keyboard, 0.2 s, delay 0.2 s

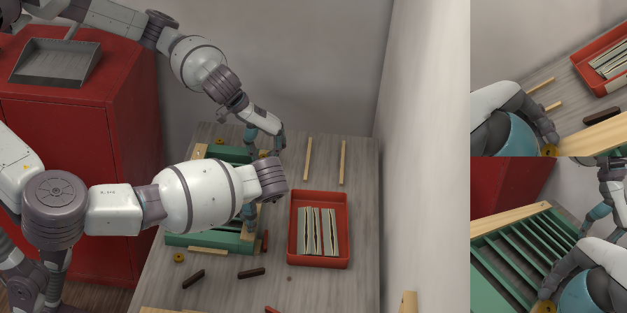R 29 1102 1120, -1 100 -2, -9 2 100, 22, tips 22 35 153, 34 77 155, 10 77 155. L 74 1102 1375, 0 100 2, -100 0 1, 20, tips 22 -36 154, 34 -76 155, 9 -76 155. Base. Camera 1167, 0 63 78, 100 1 0

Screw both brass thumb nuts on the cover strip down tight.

R> s1 e14 x20 thumb 1 10 -3 index -2 -2 -2 middle -1 -7 -3 L> e17 x17 thumb 0 -7 -1 index -1 3 -1 middle 0 3 -1
